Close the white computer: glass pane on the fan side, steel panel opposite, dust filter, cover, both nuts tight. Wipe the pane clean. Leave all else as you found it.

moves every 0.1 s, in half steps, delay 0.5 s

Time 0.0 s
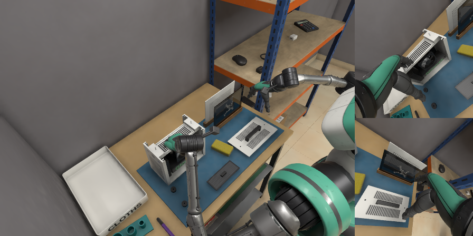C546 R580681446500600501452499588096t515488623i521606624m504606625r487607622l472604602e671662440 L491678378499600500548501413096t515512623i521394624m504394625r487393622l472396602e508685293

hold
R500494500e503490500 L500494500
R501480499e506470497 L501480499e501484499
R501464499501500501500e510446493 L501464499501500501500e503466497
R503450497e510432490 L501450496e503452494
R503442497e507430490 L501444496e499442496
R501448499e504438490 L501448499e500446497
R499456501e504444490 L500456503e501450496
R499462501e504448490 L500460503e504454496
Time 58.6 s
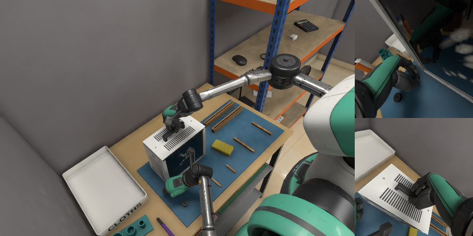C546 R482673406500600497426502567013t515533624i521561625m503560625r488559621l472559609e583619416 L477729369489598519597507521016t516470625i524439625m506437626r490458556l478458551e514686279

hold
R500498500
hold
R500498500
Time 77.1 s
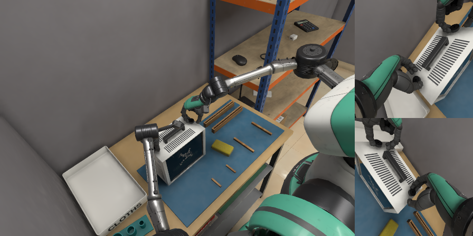C546 R504678425500600501408500539030t516526624i524572626m507569625r490541566l479539560e609619427 L460678390500600499531499405032t520480625i523432625m506432625r490459566l479461560e484657290

R542498507t504505499 L471498525
R546500562t500502500 L424498495
R520502576m500499500 L428500466
R486502552t499500500m500496499 L465498453t494495499e491492453
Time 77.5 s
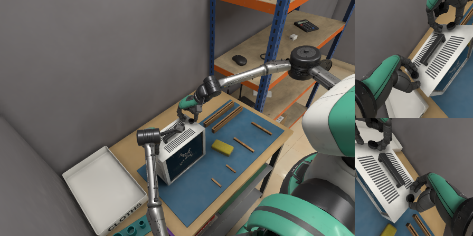C546 R497678422501600500408501539035t509518625i524568626m506568625r490541566l479539560e604619426 L467678388500600500531500405029t515474625i523431626m506429626r490459566l479461560e483658285

R458500493i499497499m500499500 L532500474t498497499
R453498436 L576500505
R482498424 L573500533
R518496440 L535500544
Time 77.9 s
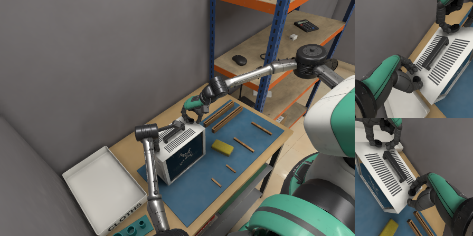C546 R504678425500600501408500539030t515526624i525572626m506569626r490541566l479539560e609619427 L460678390500600499531499405032t520480625i523432625m506432625r490459566l479461560e484657290

R541498506t506506500 L467498523
R546500562t502502500 L422500494
R522502577 L430500467
R487502553t499499500 L467498455
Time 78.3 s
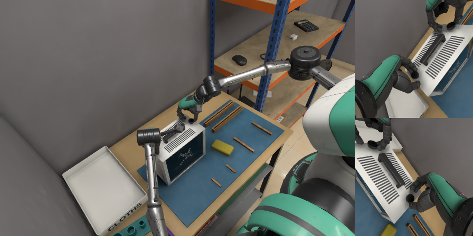C546 R498678425501600501408501540032t506521624i524567625m506568625r490541566l479539560e604619426 L464678387500600500531500405029t515474624i523429626m506431626r490459566l479461560e483657285

R458500493 L532500474t498497500
R453498436e448492486 L576500505
R481498423 L573500533
R516498442t508506500 L535500544
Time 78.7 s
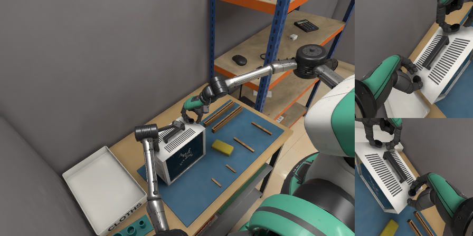C546 R504678425500600501408500539029t516526624i525572626m506569626r490541566l479539560e609619427 L460679390500600499531499405032t519479625i523432625m506432625r490459566l479461560e484656290

R542498507t505506499 L469498524
R546500562t501502500 L424498495
R522500577 L428500466
R487502553t499499500 L465498453t494496499
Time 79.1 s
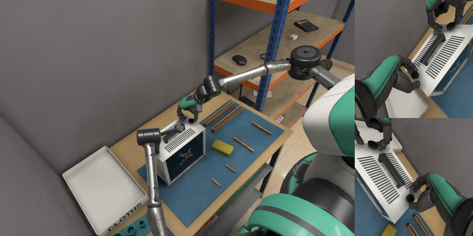C546 R498678424501600500408501540032t507520624i524567625m506568625r490541566l479539560e604619426 L464678387500600500531500405029t515474624i523429626m506431626r490459566l479461560e483657285

R458500493 L532502474t498497499
R453498436 L576500505
R481498423 L570500533
R515498441t508506500 L535500544
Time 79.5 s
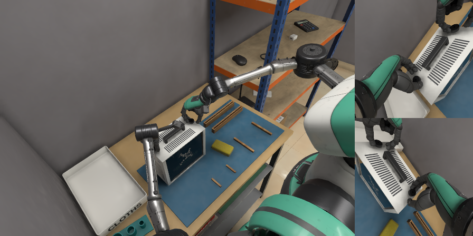C546 R504678425500600501408500539029t516526624i525572626m506569626r490541566l479539560e609618427 L460678390500600499531499405032t519479625i523432625m506432625r490459566l479461560e484657290

R528498493t505506500 L489498522
R516500535t502502500 L466498489
R504500541t501500500 L465500476
R500500523t499499500 L482500484e495492484
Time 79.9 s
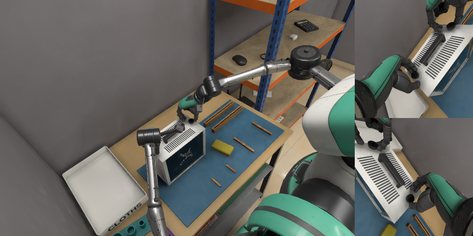C546 R497678422501600500408501539034t508518624i524567625m506568625r490541566l479539560e604619426 L467678388500600500531500405029t515474624i523431626m506429626r490459566l479461560e483657285

hold
hold
R502500501
hold
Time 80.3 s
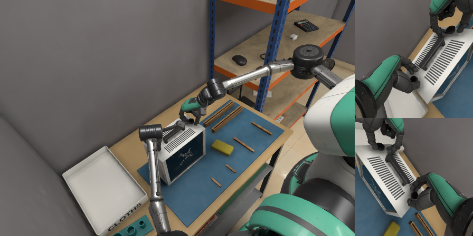C546 R501678422500600501408500539027t516526624i524568625m506568626r490541566l479539560e606619427 L465678390500600499531499405027t515474624i523432625m506432625r490459566l479461560e484657289

hold
hold
R521500516499502502500 L475500503502500501500
R533502533 L455502503
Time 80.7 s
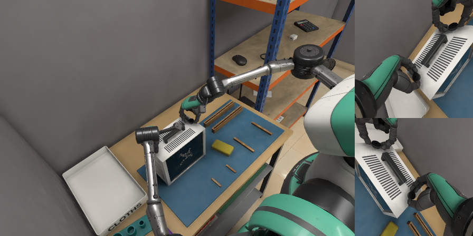C546 R501678423501600500408500539027t515526624i524567625m506568625r490541566l479539560e607619427 L463678389500600499531499405027t515474624i523432625m506432625r490459566l479461560e483656287

R511502536 L468500486502502501500
R475502519i500499500 L504500468
R453500469 L551500483
R457498425 L579500512
R491496426 L564500538
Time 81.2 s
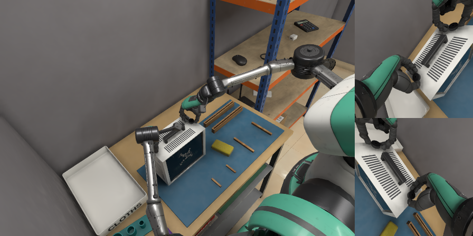C546 R502678424500600500408500540027t515526624i524567625m506568625r490541566l479539560e608619427 L462679389500600499531500405027t515474624i523432625m506432625r490459566l479461560e483656287

R524496458t509508500 L519500542
R545500527t503504500 L454498518
R542500570t501501500 L420498487
R513502575t499500500 L437500460
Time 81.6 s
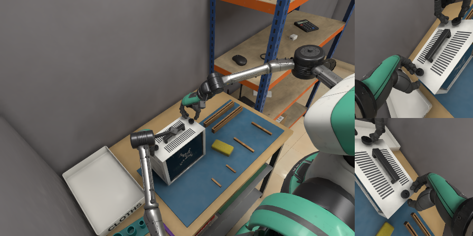C546 R501679429500600499408500540027t515526624i524568625m506568625r490541566l479539560e606619427 L460679386499600500530500405027t515474624i523432625m506432625r490459566l479461560e483657284

R477502540e481494495 L483500457
R454500475 L548502484
R457496427 L580498513
R493496427 L565498537
